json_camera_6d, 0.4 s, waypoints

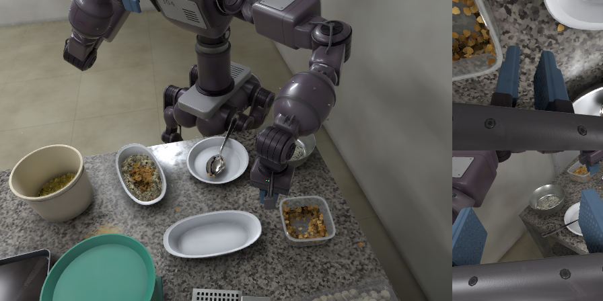R -218 -434 916, 84 43 -33, -54 73 -43, 94. L 110 119 836, 1 75 66, -94 -22 27, 18. Camera 1594, -2 -67 -74
{"right": {"position": [-0.218, -0.434, 0.916], "rotation": [-0.051, -0.537, -0.842, -0.537, 0.726, -0.430], "gripper": 0.094}, "left": {"position": [0.110, 0.119, 0.836], "rotation": [-0.346, 0.618, -0.706, -0.938, -0.221, 0.266], "gripper": 0.018}}

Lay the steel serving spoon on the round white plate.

{"right": {"position": [-0.218, -0.433, 0.916], "rotation": [-0.049, -0.533, -0.845, -0.538, 0.727, -0.427], "gripper": 0.094}, "left": {"position": [0.074, 0.137, 0.872], "rotation": [-0.511, 0.644, -0.570, -0.859, -0.366, 0.357], "gripper": 0.018}}
